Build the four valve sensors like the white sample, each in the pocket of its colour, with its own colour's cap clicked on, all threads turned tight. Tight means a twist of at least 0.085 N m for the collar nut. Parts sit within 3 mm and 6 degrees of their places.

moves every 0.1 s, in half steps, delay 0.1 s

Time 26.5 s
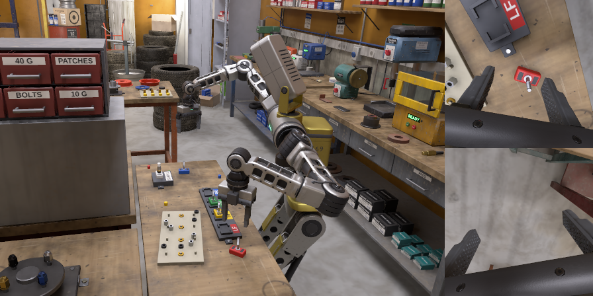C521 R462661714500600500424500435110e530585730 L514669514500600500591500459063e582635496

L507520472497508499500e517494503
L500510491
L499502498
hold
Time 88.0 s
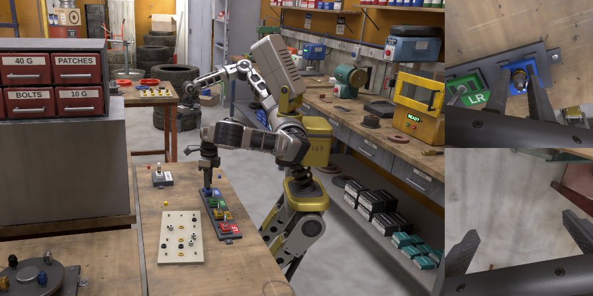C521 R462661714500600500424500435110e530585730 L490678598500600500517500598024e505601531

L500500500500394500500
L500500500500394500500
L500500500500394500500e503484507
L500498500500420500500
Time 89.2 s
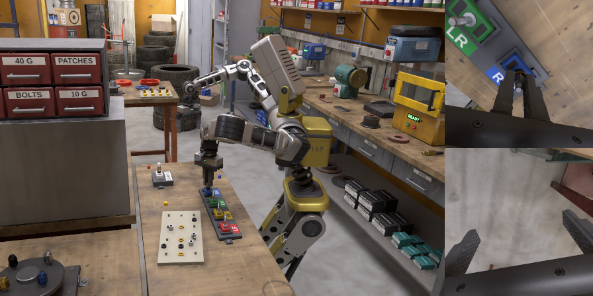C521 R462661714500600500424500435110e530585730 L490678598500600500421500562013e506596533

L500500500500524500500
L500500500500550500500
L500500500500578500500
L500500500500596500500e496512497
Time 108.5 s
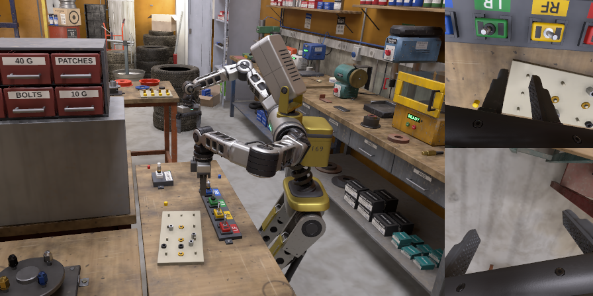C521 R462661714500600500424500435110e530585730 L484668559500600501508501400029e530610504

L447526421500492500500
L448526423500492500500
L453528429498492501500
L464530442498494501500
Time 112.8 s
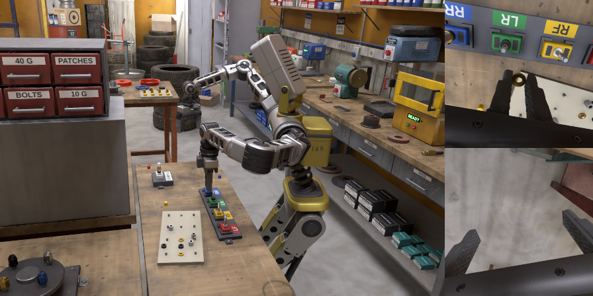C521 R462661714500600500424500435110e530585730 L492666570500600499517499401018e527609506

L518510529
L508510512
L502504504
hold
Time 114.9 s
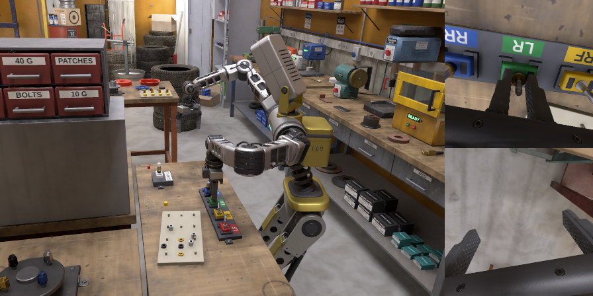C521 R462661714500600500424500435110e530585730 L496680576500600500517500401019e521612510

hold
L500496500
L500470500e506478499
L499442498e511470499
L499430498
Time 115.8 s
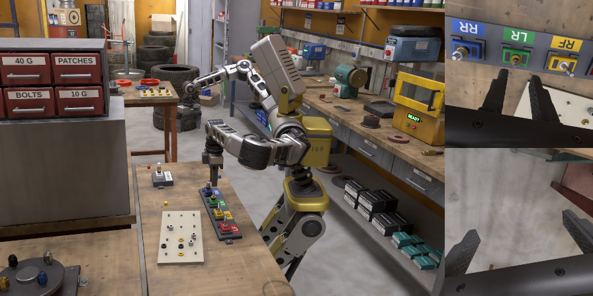C521 R462661715500600500424500435110e530585730 L495664573500600500517500401029e526607508

L474514404500492500500
L474522399500490500500
L474522399498490501500
L474522399498492501500
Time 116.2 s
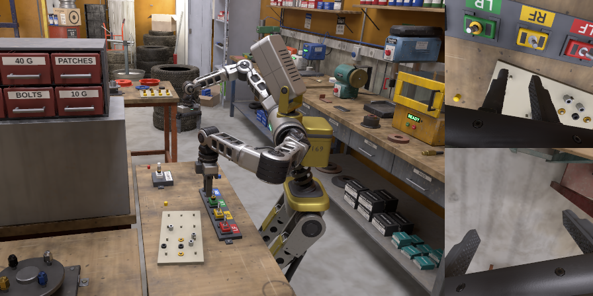C521 R462661714500600500424500435110e530585730 L489666553500600501524501403029e539614499

L474522399497492499500e538514486
L474522399497490499500e531510490
L472520400498490501500e523510493
L474522404500492500500
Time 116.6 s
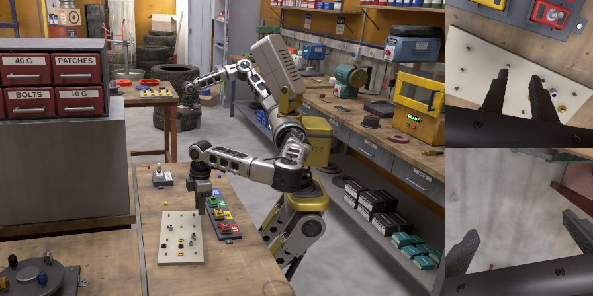C521 R462661714500600500424500435110e530585730 L484671530500600500531500405029e547618496

L477524414500494500500
L483528437498494501500
L491528462
L497516484
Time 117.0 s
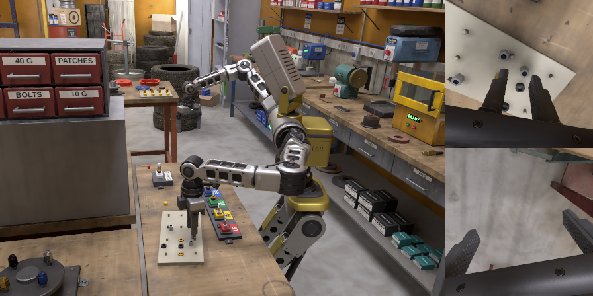C521 R462661714500600500424500435110e530585730 L479676512500600500536500407029e549620495

L498506496
hold
hold
L501510502
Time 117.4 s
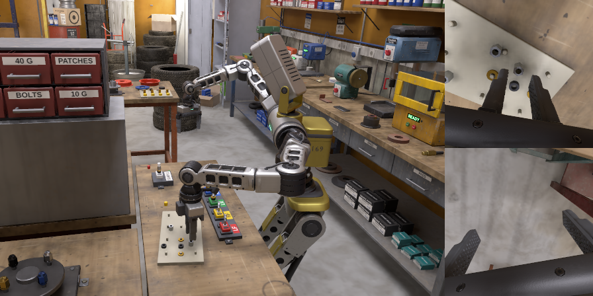C521 R462661714500600500424500435110e530585730 L479679510500600500536500407029e549620495

L501518502
L503522501
L501520502
L500516500
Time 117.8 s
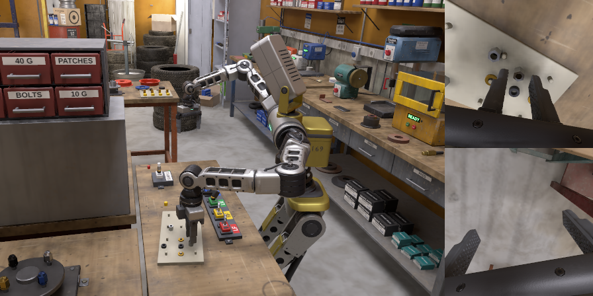C521 R462661714500600500424500435110e530585730 L479683510500600500536500407029e549621495

L500516500
L500516500
L500514500
L500508500
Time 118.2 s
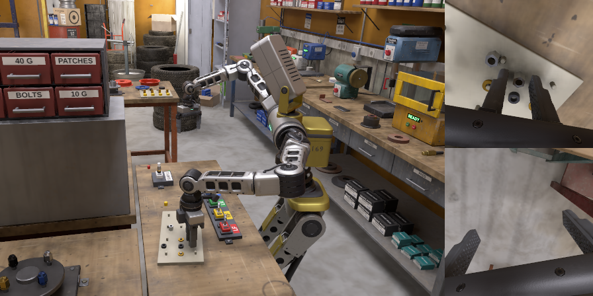C521 R462661714500600500424500435110e530585730 L479686510500600500536500407029e549621495

L500504500
hold
L500500500500500500471
hold
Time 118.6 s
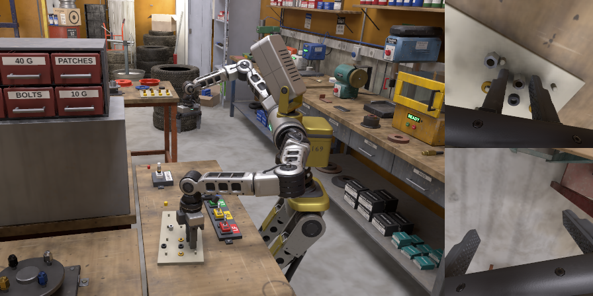C521 R462661714500600500424500435110e530585730 L479687510500600500536500407027e549621495

hold
hold
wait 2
L500472500
L502444504500498500500
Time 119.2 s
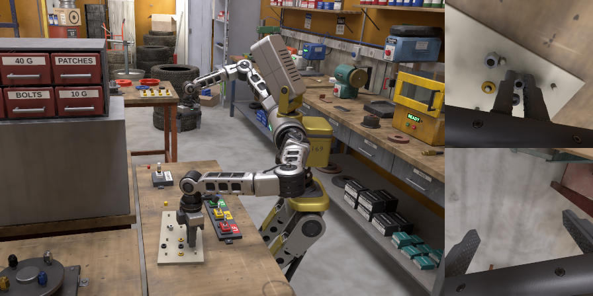C521 R462661714500600500424500435110e530585730 L479686510500600499536499407013e549621495

L506438526500490500500
L512450549500478500500
L517464569500470500500
L522476583502464499500
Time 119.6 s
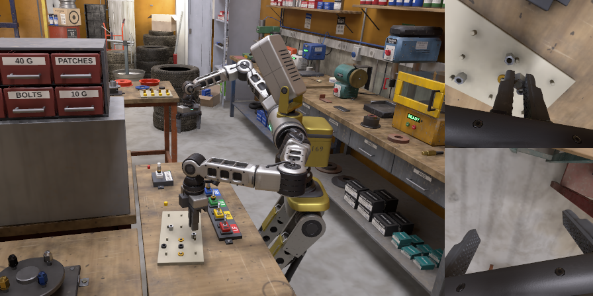C521 R462661714500600500424500435110e530585730 L481674517499600499547500412013e550620495

L522482587502462499500e483486506
L522484587502462499500e477478509
L522484587502462499500e473484508
L521484585500460500500e468484511
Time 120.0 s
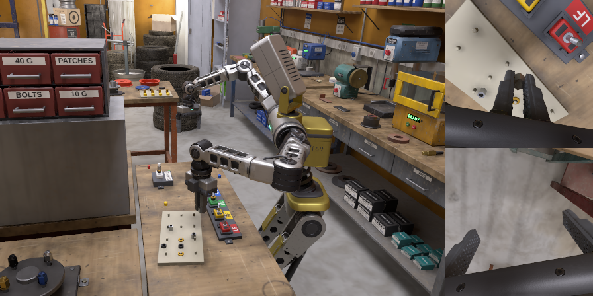C521 R462661714500600500424500435110e530585730 L485670537500600499570500428013e546617496

L521486585500460500500e461478516
L522484587502462499500
L522484587502462499500
L523484585500462500500
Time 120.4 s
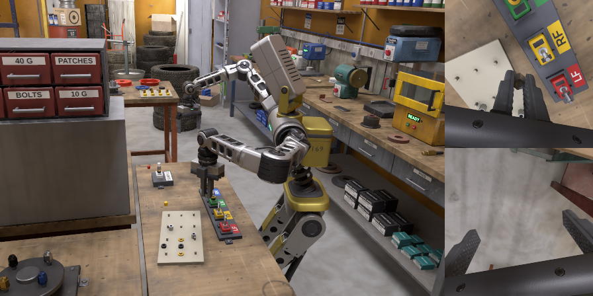C521 R462661714500600500424500435110e530585730 L490666556500600499587500451013e538613500

L522488583500462500500
L519492577502464499500
L514504558502474499500e462478531
L508514536502476499500
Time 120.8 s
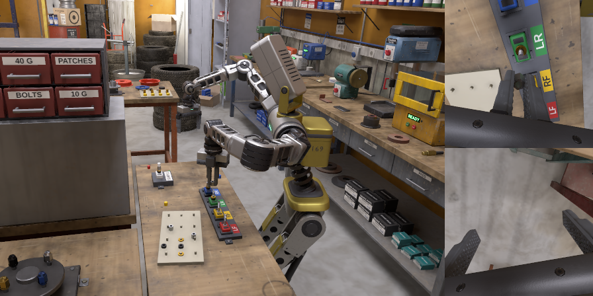C521 R462661714500600500424500435110e530585730 L494664572500600499597500474013e526607507

L503512516500450500500
L502504504500420500500
L500500500500408500500e504492498
L499500498500404500500
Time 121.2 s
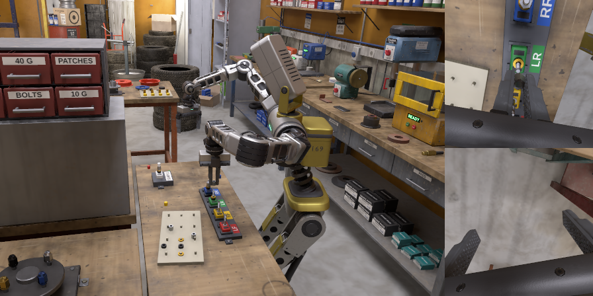C521 R462661714500600500424500435110e530585730 L496666577500600500598500521013e522605510

L499500498500404500500
L500498500500404500500e504490500
L500500500500404500500
L500500500498404501500
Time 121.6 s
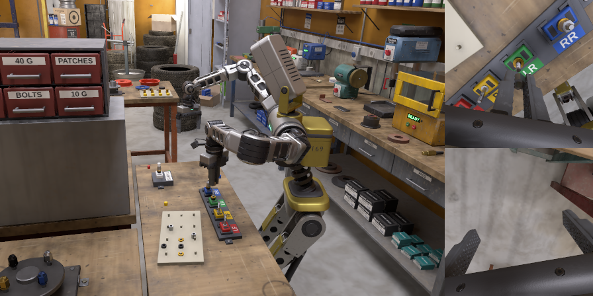C521 R462661714500600500424500435110e530585730 L495666576500600500558500581013e523603510

L500500500500404500500
L500500500500404500500e502488504
L500500500499404498500
L500500500499404498500
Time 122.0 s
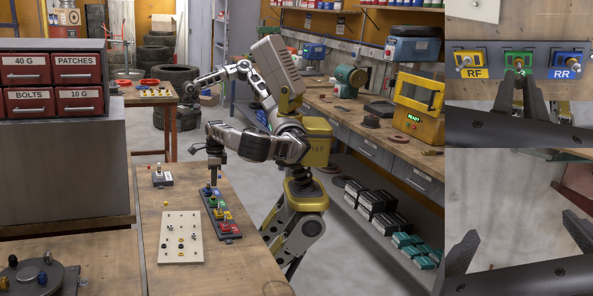C521 R462661714500600500424500435110e530585730 L495666576500600500489500599013e524602511

L500500500500404500500e504490503
L500500500500404500500
L500500500500404500500
L500500500500410500500
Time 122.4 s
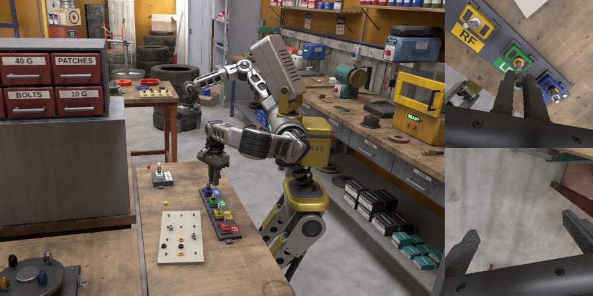C521 R462661714500600500424500435110e530585730 L495666576500600501432500573013e524600511

L500500500500444500500
hold
hold
hold
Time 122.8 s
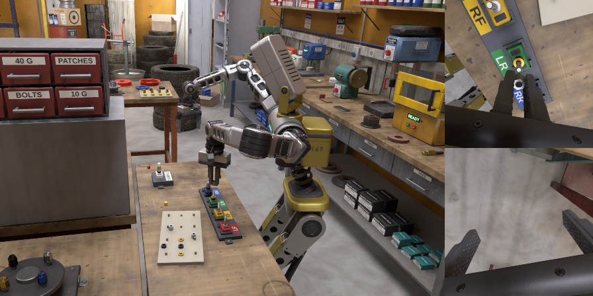C521 R462661714500600500424500435110e530585730 L495666576500600501407500538013e524599511

L500508500
L499516498e497498504
L499520498
L499518498
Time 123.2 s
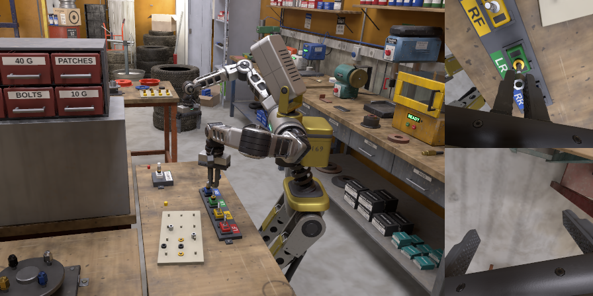C521 R462661714500600500424500435110e530585730 L495668576500600501407500538013e524599511

L500520500500498500500
L500520500
L500522500
L500522500
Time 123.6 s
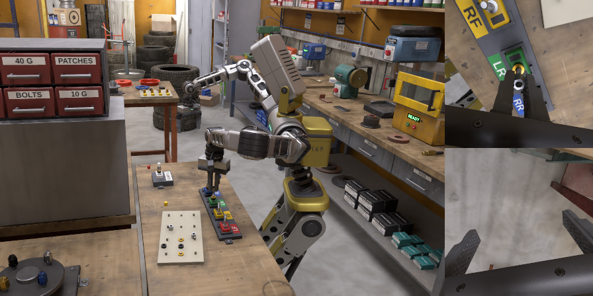C521 R462661714500600500424500435110e530585730 L495673576500600501407500537013e523600512

L500522500
L500520500
L500512500
hold
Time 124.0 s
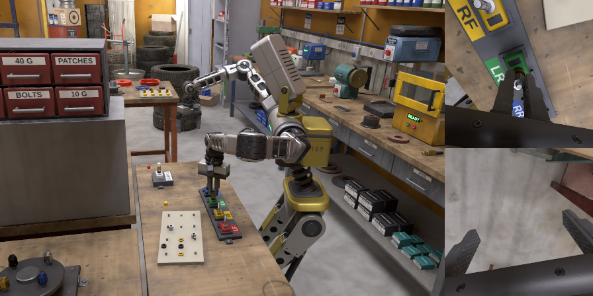C521 R462661714500600500424500435110e530585730 L495677576500600500407500537013e522602512

hold
L500502500500546500500
L500502500500592500500
L500500500500606500500e498504501
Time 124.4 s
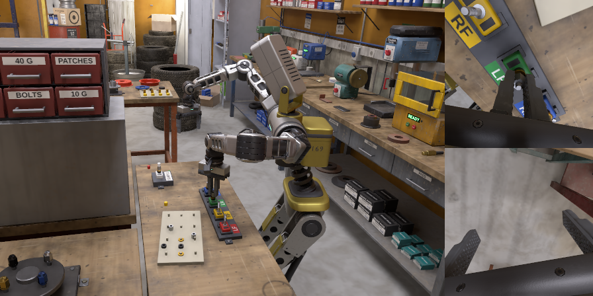C521 R462661714500600500424500435110e530585730 L495677576500600500419500558013e521603512

L500500500500608500500
L500500500500608500500
L499500498500608500500e501504497
L500500500502606499500
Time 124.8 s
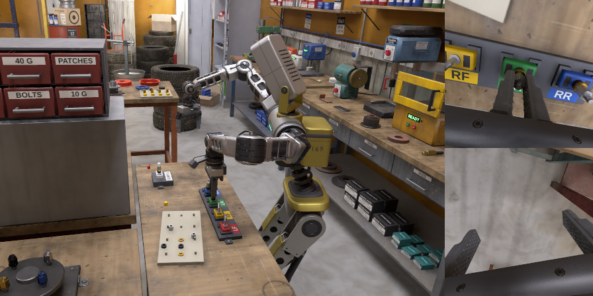C521 R462661714500600500424500435110e530585730 L495677576500600500487500599013e521604511

L500500500500606500500
L500500500500608500500e498502501
L502500499500608500500
L499500498500608500500
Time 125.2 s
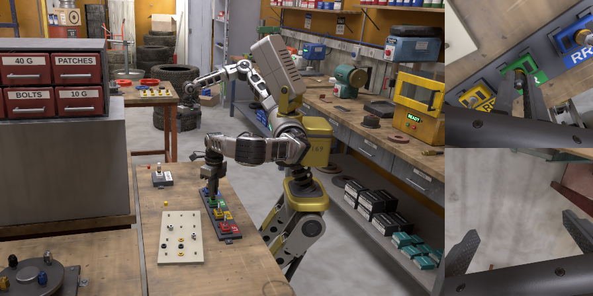C521 R462661714500600500424500435110e530585730 L495677576500600500564500577013e521605511

L499500498500608500500e500502500
L500500500500608500500
L502500499500608500500
L500500500500608500500e499504498
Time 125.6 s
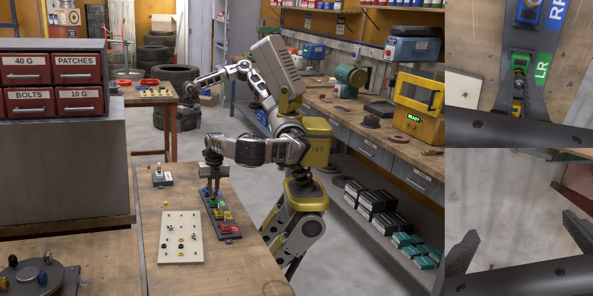C521 R462661714500600500424500435110e530585730 L495678576500600500600500506013e521606511

L499500498500608500500
L500500500500606500500e498504501
L500500500500606500500
L500500500500608500500e501500497
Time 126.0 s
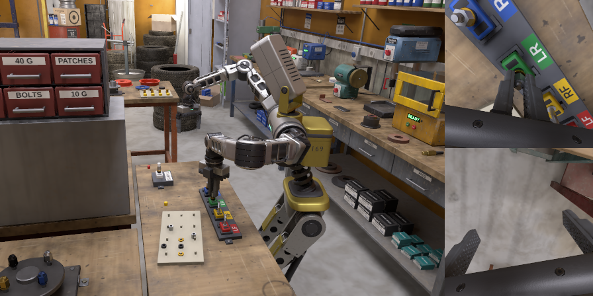C521 R462661714500600500424500435110e530585730 L495678576500600500579500439013e521607511

L499500498501608502500
L500500500501608502500
L500500500500608500500e500502500
L500500500500608500500
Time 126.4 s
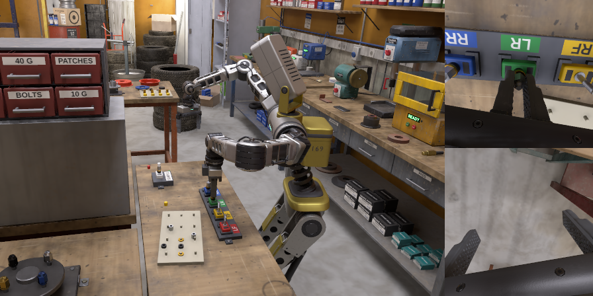C521 R462661714500600500424500435110e530585730 L495678576499600500499500400013e521609510

L500500500500608500500
L500500500500608500500e501500497
L498500501500600500500
L498500501500562500500
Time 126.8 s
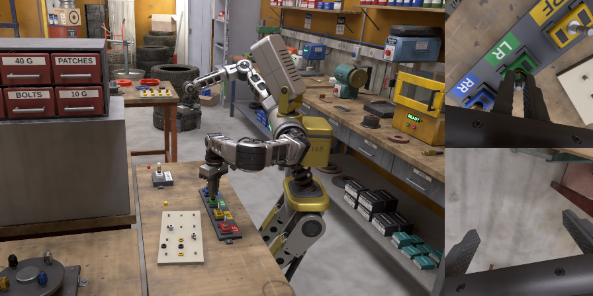C521 R462661714500600500424500435110e530585730 L495678576500600500433500426013e521609510

hold
hold
hold
L500500500500500500511
hold
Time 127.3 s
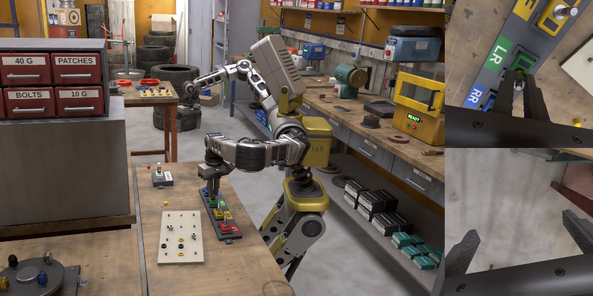C521 R462661714500600500424500435110e530585730 L495678576500600500416500446013e521609510

hold
hold
L500500500500476500500
L500500500500434500500
